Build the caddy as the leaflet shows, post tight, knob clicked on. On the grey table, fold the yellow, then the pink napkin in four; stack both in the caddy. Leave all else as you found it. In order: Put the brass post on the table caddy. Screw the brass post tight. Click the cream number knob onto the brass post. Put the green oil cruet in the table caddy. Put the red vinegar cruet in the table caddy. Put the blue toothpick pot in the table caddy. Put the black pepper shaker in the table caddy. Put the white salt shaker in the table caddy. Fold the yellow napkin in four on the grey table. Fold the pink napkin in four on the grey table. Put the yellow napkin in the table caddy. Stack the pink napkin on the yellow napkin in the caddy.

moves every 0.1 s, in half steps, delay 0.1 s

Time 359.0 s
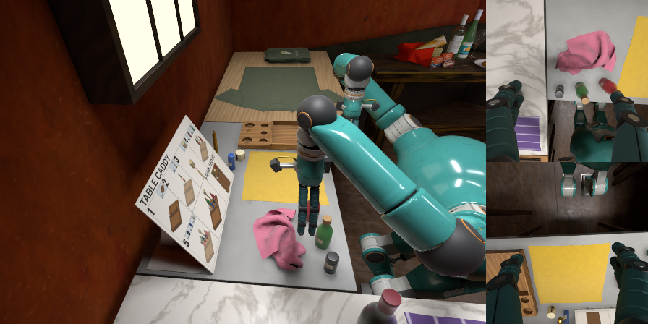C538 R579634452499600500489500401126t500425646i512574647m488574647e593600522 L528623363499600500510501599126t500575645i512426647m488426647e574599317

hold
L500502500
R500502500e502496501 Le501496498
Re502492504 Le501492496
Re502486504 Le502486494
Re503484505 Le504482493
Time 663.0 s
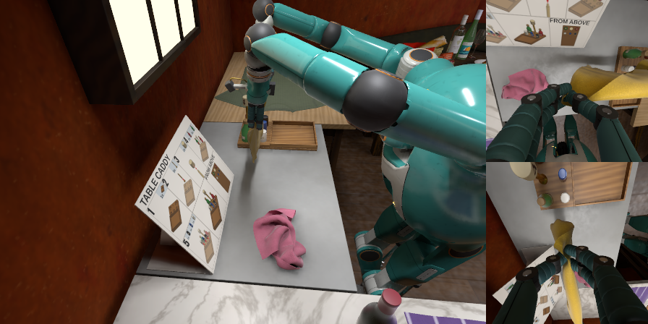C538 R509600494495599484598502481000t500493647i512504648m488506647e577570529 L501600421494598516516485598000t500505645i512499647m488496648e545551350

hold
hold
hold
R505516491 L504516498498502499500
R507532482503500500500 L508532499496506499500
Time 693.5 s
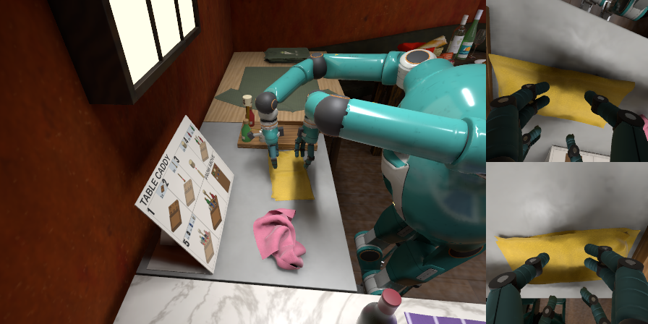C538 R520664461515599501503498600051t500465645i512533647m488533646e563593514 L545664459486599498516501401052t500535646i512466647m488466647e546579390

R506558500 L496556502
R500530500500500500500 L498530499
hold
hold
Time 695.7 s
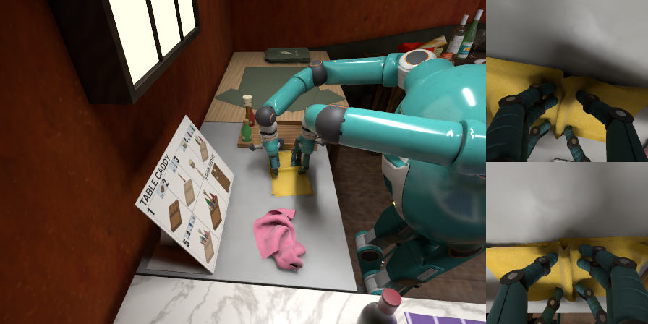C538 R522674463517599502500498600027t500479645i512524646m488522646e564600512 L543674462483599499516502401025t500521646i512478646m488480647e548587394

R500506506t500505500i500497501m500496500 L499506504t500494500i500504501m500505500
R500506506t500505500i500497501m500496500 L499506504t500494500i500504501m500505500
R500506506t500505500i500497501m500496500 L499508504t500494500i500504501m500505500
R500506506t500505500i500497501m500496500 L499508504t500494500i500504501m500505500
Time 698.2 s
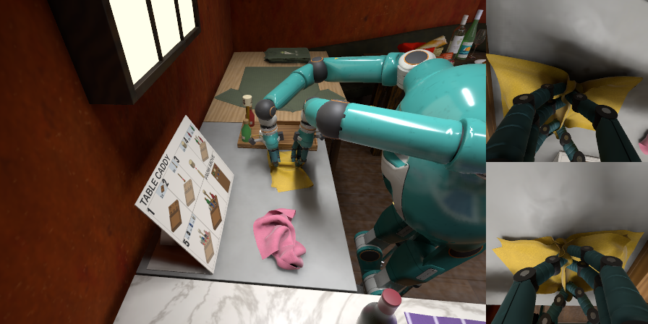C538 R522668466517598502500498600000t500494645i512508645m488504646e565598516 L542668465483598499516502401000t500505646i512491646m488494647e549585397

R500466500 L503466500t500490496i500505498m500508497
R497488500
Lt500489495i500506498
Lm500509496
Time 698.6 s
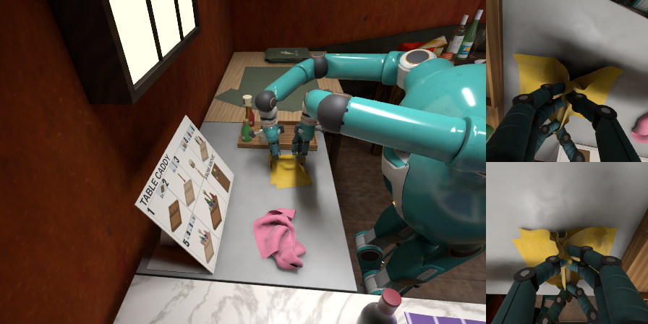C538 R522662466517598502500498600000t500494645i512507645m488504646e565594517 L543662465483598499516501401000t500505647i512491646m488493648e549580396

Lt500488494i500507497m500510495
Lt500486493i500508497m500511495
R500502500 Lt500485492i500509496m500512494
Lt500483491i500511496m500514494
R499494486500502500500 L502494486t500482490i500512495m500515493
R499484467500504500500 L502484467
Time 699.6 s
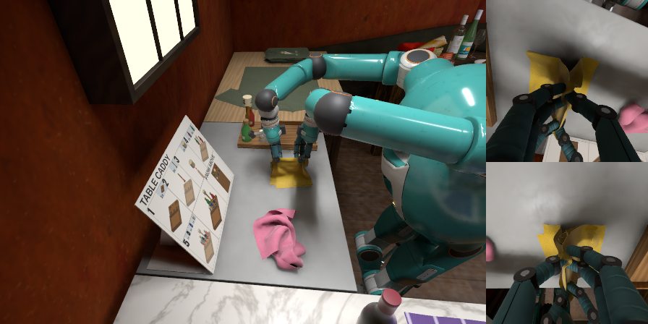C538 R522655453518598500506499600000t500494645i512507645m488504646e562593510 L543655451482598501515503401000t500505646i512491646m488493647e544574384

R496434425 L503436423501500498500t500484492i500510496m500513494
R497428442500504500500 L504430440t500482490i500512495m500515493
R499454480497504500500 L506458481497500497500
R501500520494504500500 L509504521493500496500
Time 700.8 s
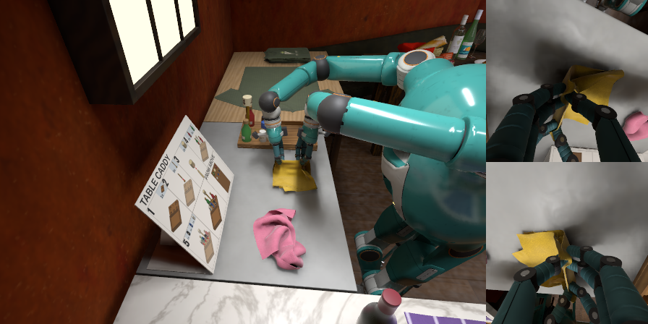C538 R525667466516598485514512598000t500494645i512507645m488505646e571599524 L546667463484598488517491402000t500505646i512491646m488493648e552584401

R503534555493502502500e532510533 L514538557494500498500
R499528547493502502500 L513532549496498499500
R498516530 L511520530
hold
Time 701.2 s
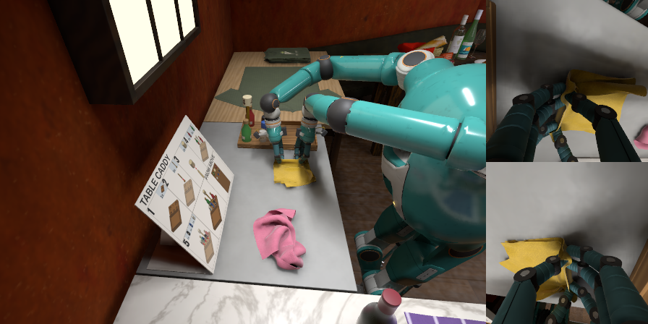C538 R526673475516597481515517598000t500494645i512507645m488505646e576600528 L547672472485598485518488402000t500505646i512491646m488493648e560590410

L507504504
R494500500
hold
L507502501
R494490492501500498500 L507490492501502496500
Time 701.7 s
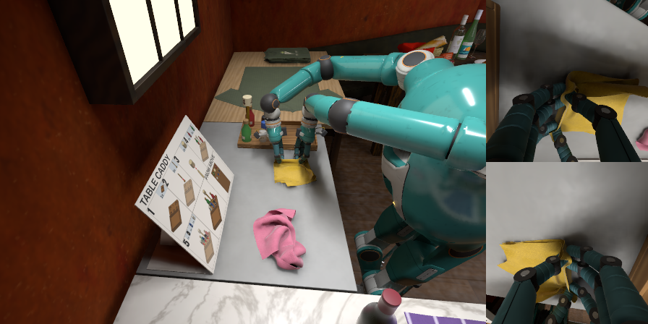C538 R526673476516597481515517598000t500494645i512507645m488505646e577601529 L547673473485598485518488402000t500505646i512491646m488493648e561591412

R494480479505498494500 L506474481505502491500
R495466464508498488500 L501456469507500485500
R495458451510498482500 L497442458510500482500t500483491
R496452446513496479500 L497432452511500481500
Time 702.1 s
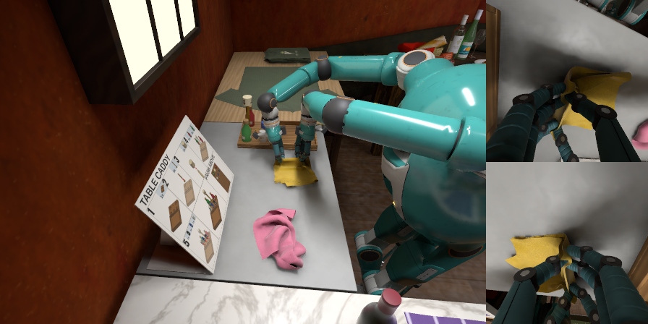C538 R526668470522596485514512598000t500494645i512507645m488505646e573600525 L547666468492599489517491402000t500505646i512491646m488493648e555587405

R497452445511496478500 L496430449510500479500
R499452446508496478500 L494432449507500480500
R501452448507496477500 L494432449506500478500e472468431
R502450446506498478500 L494432449503500479500
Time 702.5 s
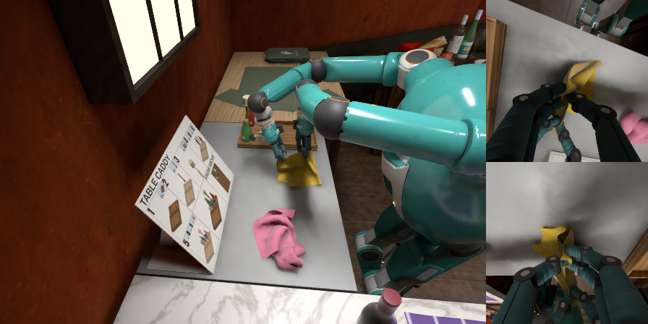C538 R526658459538592493512503599000t500494645i512507645m488505646e563597512 L546651457506600497516496401000t500505646i512491646m488493648e545579388

R502450446503498479500e470474434 L494432449501500477500
R503452447498498477500e474464435 L495434451498500477500t500484492i500510496m500513494e486500449
R504452450498500477500e477460438 L495434451498500477500t500488494i500507497m500510495e487534454
R504460459500500482500e483466446 L494446458499500480500e489548467
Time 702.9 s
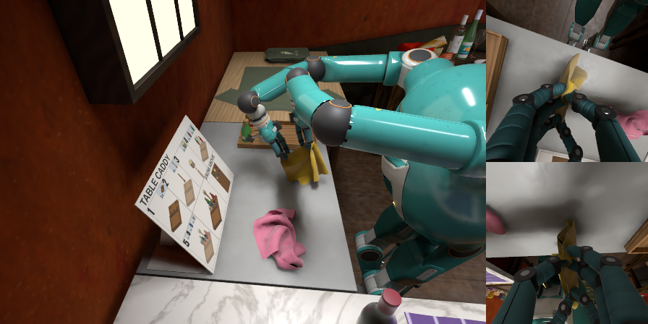C538 R528647448553585494511500599000t500494645i512507645m488504646e556591498 L545636446521598498515494401000t500505646i512491646m488493648e541575375

R502470467499500486500e488474455 L495460466497500485500t500486493i500509497m500512495e494538479
R500484482e494484473 L496476480t500485492i500510496m500513494e498520493
hold
R500500500 L502500501498500499500
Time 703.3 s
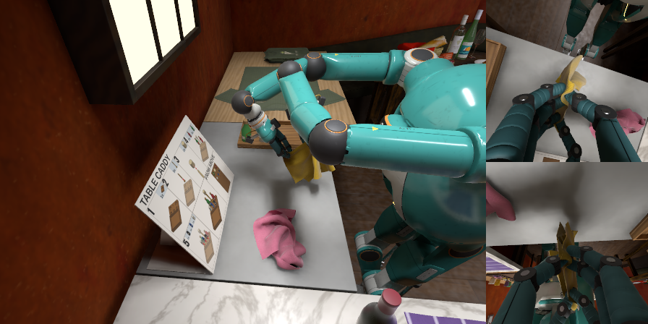C538 R528642442559580494512499599000t500494645i512507645m488504646e554585489 L544629440530595497514492401000t500505646i512491646m488493648e539583370

L502500501t500484491i500511495m500514493
R500500500 Lt500483491m500515493
hold
hold
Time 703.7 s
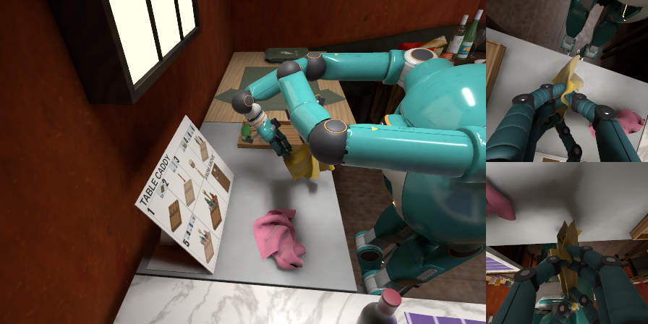C538 R528642442559580494512499599000t500494645i512507645m488504646e554585489 L544629440531595496514492401000t500505646i512491646m488493647e539583370

hold
hold
hold
hold
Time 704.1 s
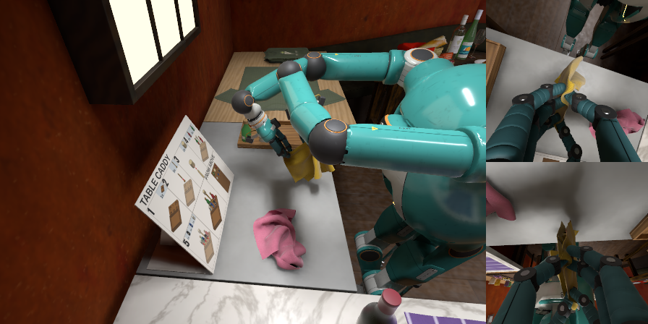C538 R528642442559580494512499599000t500494645i512507645m488504646e554585489 L544629440531595496514492401000t500505646i512491646m488493647e539583370

hold
hold
R500500500 L500498500500500506500
L502494501501500514500
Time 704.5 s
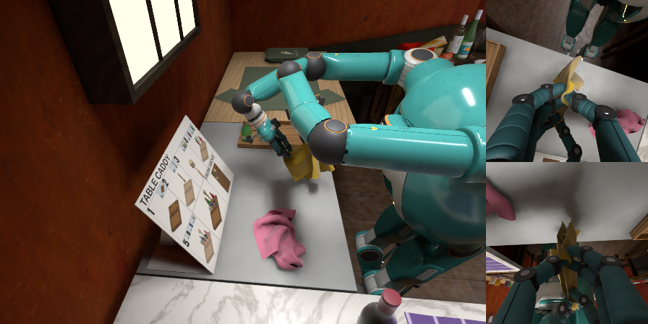C538 R528642442559580494512499599000t500494645i512507645m488504646e554585489 L544629440530595496514492401000t500505646i512491646m488493647e539583370

R503496500 L503492500503500524500
L504492498504500530500
R503496500 L504490498504500532500
R503496500 L503490500504500535500t500484492i500510496m500513494
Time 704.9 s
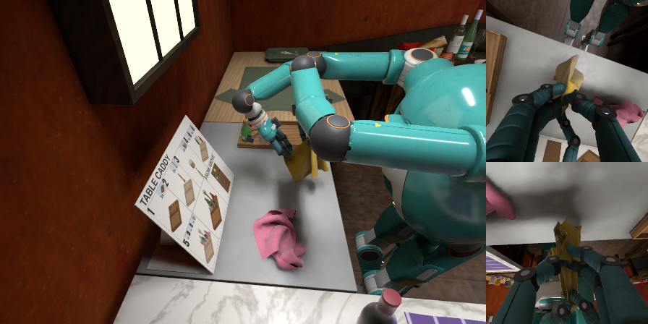C538 R529641442559580494512499599000t500494645i512507645m488504646e554585489 L544627440512599498515497401000t500504646i512491646m488493647e539580368

R504496501 L503490500504500535500t500483491i500511496m500514494
R506496500 L503490500502500534500
L503492500502500534500m500514493
R503498500498500499500 L503492500504500532500
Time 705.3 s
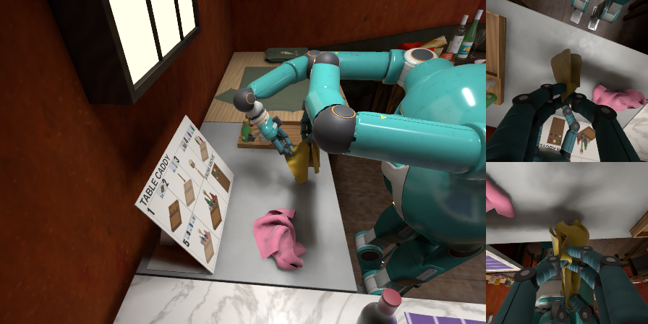C538 R530640442559580494512499599000t500494645i512507645m488504646e554584490 L544625440486599501515503401000t500504646i512491646m488493648e540574367

R503498500 L501492498503500524500
L501494498501500517500
R500500500 L500496500501500508500
hold
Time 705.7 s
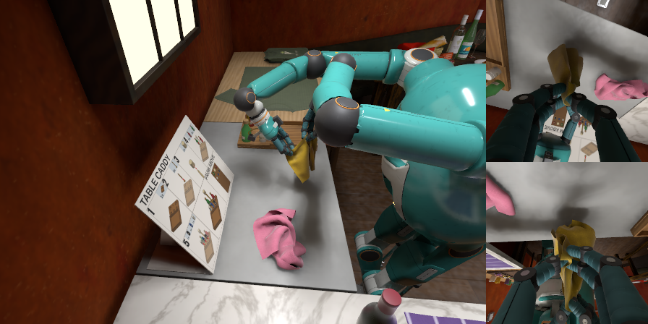C538 R530640442560580493512500599000t500494645i512507645m488504646e554584491 L544624440470595503514508401000t500504646i512491646m488493648e540570367

hold
hold
hold
hold
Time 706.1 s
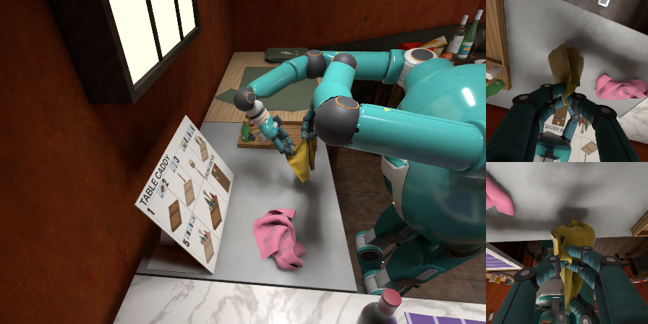C538 R530639442560580493512500599000t500494645i512507645m488504646e554584491 L544624440470595503514508401000t500504646i512491646m488493648e540570367

hold
hold
hold
R495498496502500507500 L501502496500500497500
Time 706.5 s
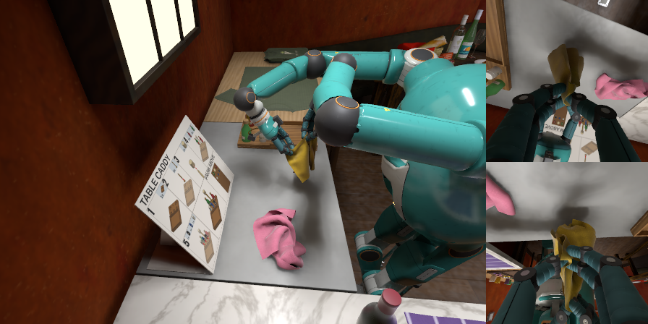C538 R530639442560580493512500599000t500494645i512507645m488504646e554584491 L544624440470595503514508401000t500504646i512491646m488493648e540570367

R492494491503500515500 L501506490499500492500
R488488484503500527500 L499512483499500486500
R484484481504502532500 L496516478497500482500
R481480479504502535500 L496518478497500479500
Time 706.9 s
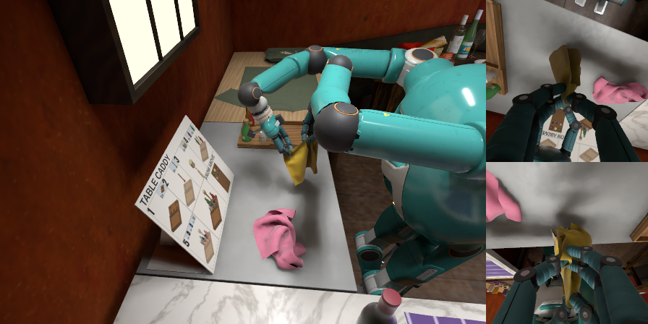C538 R528638439548588495512500599000t500494645i512507645m488504646e554581492 L544626438477597503515506401000t500504646i512491646m488493647e540572365

R484482478504500535500 L496518478497500479500
R486484483502500528500 L497516482497500482500
R491488489501500520500 L498512487498500487500t500485492i500510496m500512494
R494494495 L498506493500500494500t500490495i500506498m500509496
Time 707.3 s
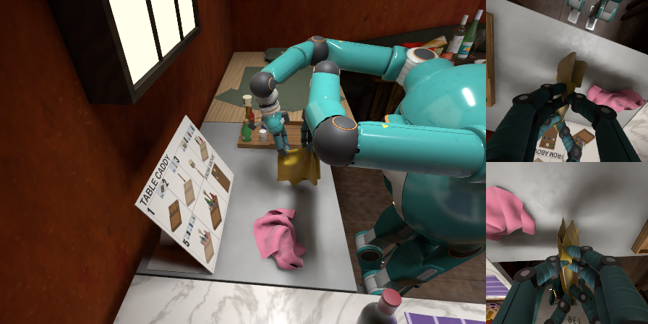C538 R524634435527596497512500599000t500494645i512507645m488505646e556574495 L544630433491600501515502401000t500504646i512491646m488493647e539576360

R498498499500500503500 Lt500491496i500505498m500508497
hold
R500500500
hold
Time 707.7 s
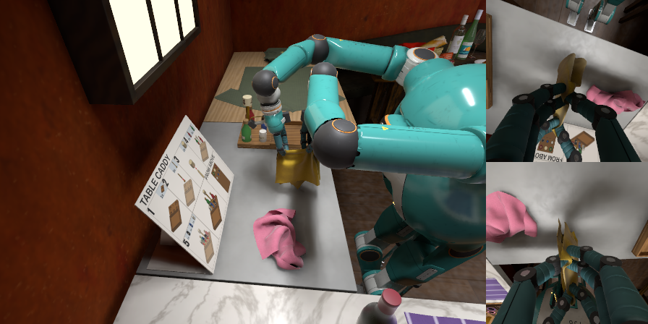C538 R523634435524597497512500599000t500494645i512507645m488505646e556573495 L543630433493600501515502401000t500504646i512491646m488493648e539577359

hold
hold
hold
hold
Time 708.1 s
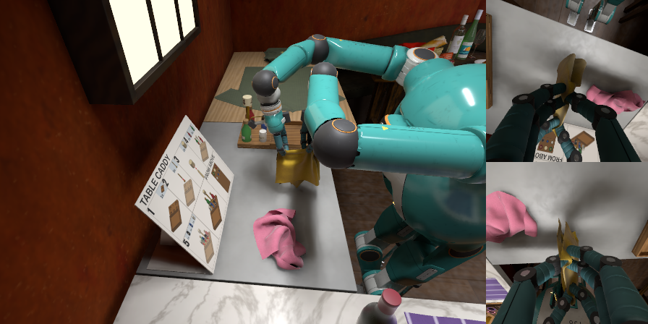C538 R523634435524597497512500599000t500494645i512507645m488505646e556573495 L544630433493600501515502401000t500504646i512491646m488493648e539577359

hold
hold
hold
hold
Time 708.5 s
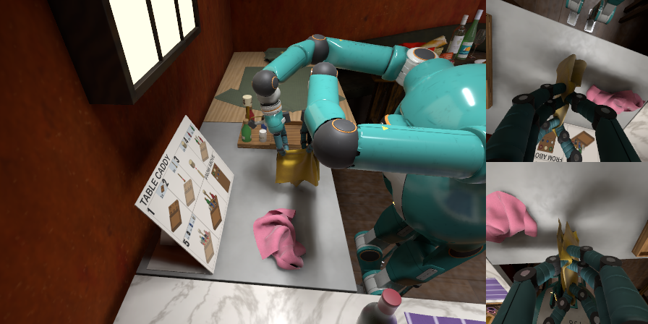C538 R523634435524597497512500599000t500494645i512507645m488505646e556573495 L544630433493600501515502401000t500504646i512491646m488493648e539577359

hold
R500514506500500503500 L500518506500500503500
R501530514500500506500e504504514 L501540514500500506500
R502548528499500507500e508512531 L503558527499498507500
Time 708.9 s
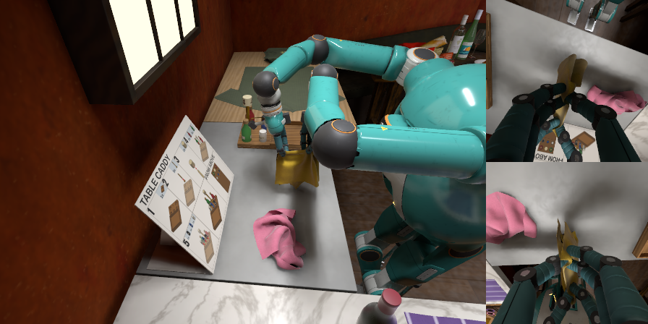C538 R523636436523597497512500599000t500494645i512507645m488505646e556573495 L544633433491600501515502401000t500504646i512491646m488493648e539577359

R502558541495502506500 L503566539496498507500
R504570551493502505500 L505576549493498505500
R503572555492502503500 L505578555493500505500i500506498m500509496
R504574556492502503500 L507578556493500505500t500489495i500507498m500510496
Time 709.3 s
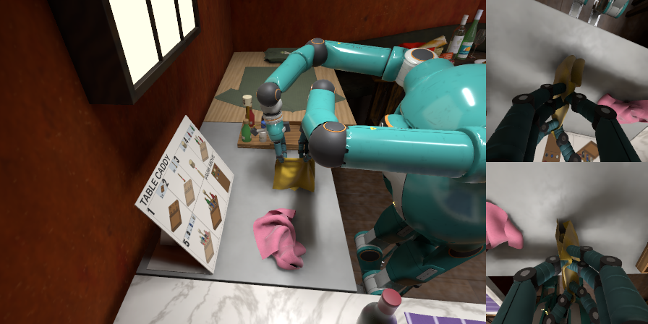C538 R524649445519598494513504599000t500494645i512507645m488505646e559578504 L544648442487599497516499401000t500504646i512491646m488493648e539584369

R506574558492502503500 L507576556492498503500t500487494i500508497m500511495
R504564559492502503500 L506568558493498502500t500486493i500509497m500512495
R504556559492502503500e529522546 L506560558493500502500t500485492i500510496m500513494
R504546559492502503500 L507548559493500499500t500483491i500512495m500515493
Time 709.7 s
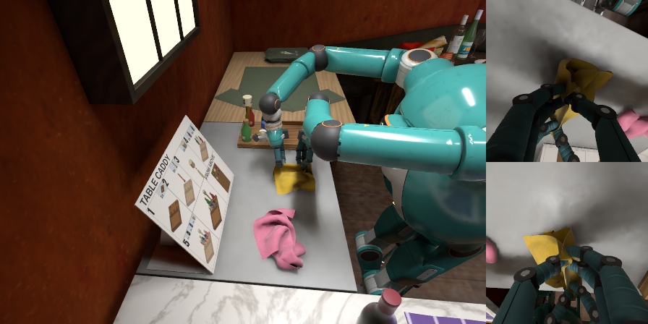C538 R525664457517598487514511598000t500494645i512507645m488505646e564587516 L545664455485598491517493402000t500504646i512491646m488493648e544593385

R506538558493502502500 L508540558493498499500
R504530551493502502500 L508532552494498500500
R503524542 L507524543496500499500
R502514523497500500500 L505514525
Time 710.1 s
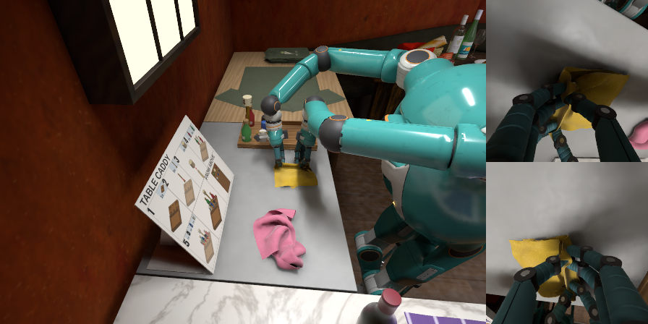C538 R526672469515597482515516598000t500494645i512507645m488505646e571590524 L546672466486598485518488402000t500504646i512491646m488493648e553598401

R499504507
hold
hold
L503500500500500500500t500484491i500511495m500514493
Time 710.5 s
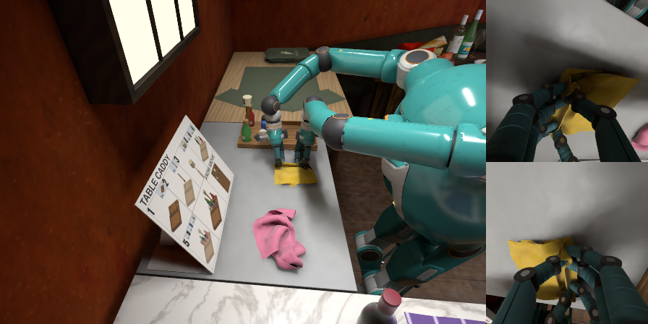C538 R527673471515597481515517597000t500494645i512507645m488505646e572591526 L547673468486598485518487402000t500504646i512491646m488493648e556599405

Lt500491494i500507497m500508495
Lt500504498i500498499m500497498
Lt500514499i500492500m500490499
Lt500515500i500490501m500489500
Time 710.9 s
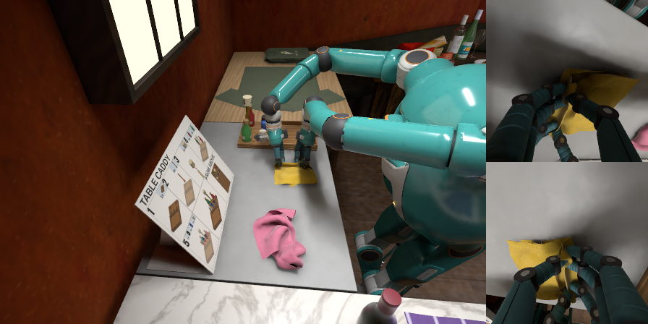C538 R527673471515597481515517597000t500494645i512507645m488505646e572591526 L547673468486598484518487402000t500507645i512491645m488492646e556599405

Lm500490500
Lt500504501m500496501
Li500499500m500499500
hold
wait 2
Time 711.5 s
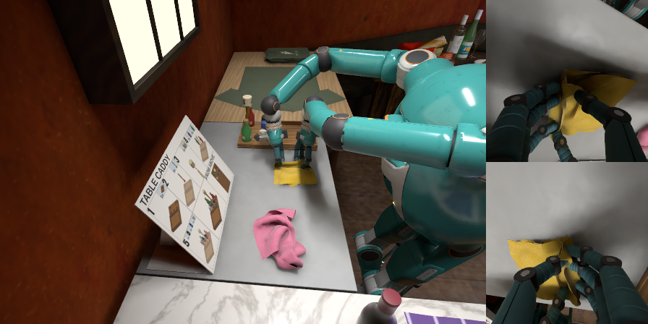C538 R526673471515597481515517598000t500494645i512507645m488505646e572591526 L547673468486598484518487402020t500519646i512482646m488482646e556599405

hold
R500500500499500502500
R500500500492502501500 L500492500
R500500503483504501500 L503482497t500504499i500496500m500496500
R500498503473506503500 L505462494500498500500t500508499i500492500m500492500
R502498504469506505500 L505448488503494500500t500507500
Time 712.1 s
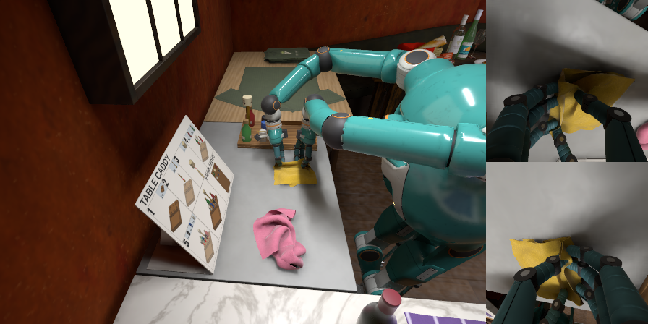C538 R526673471514596475516523596000t500494645i512507645m488505646e574592528 L547671468486598485518487402022t500520646i512481646m488481646e556598404

R500498503472504505500 L497454479508484497500
R500498503479504503500 L487470470512474492500
R499500502489502501500 L479482466515468492500
L475488465515466492500
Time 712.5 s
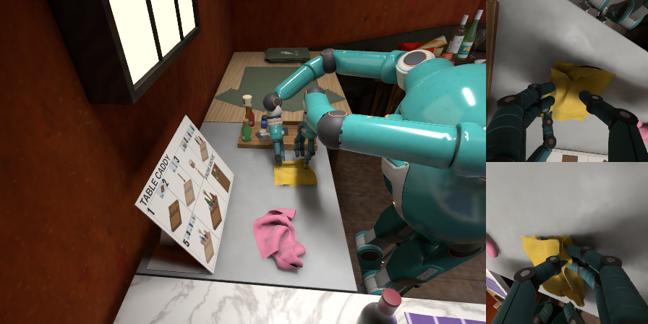C538 R527673471510589456518542589000t500494645i512507645m488505646e581596534 L547662464490599489529492405035t500527646i512474646m488474646e550593397

R500500500 L476488463515466492500
L476488463515466492500
L478488465515466492500
L478490465515466492500
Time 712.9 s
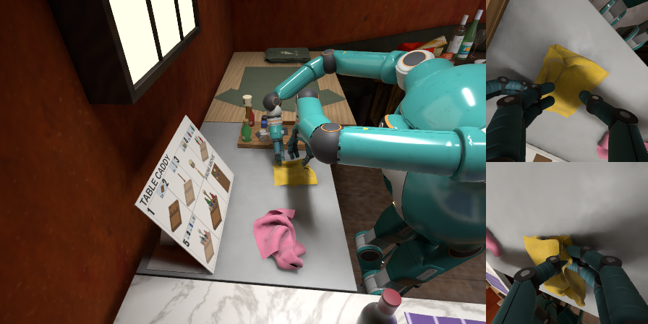C538 R526673471510589455518543588000t500494645i512507645m488505646e581596534 L542659456497600499552501414036t500527646i512474646m488474646e543594383

L476490466515466492500e486516437
L477492469514466493500e490516444
L477496475510464495500e494512458
L476500482504464495500
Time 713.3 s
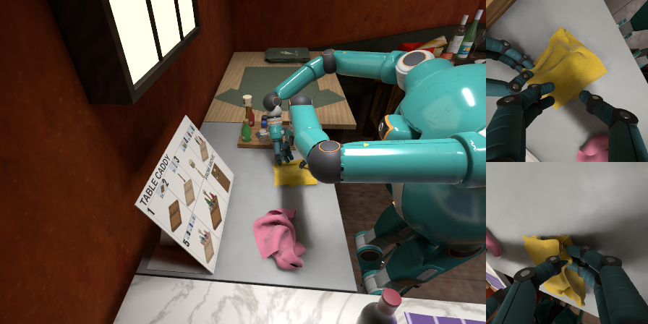C538 R526673471510589455518543588000t500494645i512507645m488505646e581597534 L537657449501599510572506431036t500527646i512474646m488474646e540597369

L476506488500464494500
L474506491498462496500
L475508492498462496500
L475510492497462495500
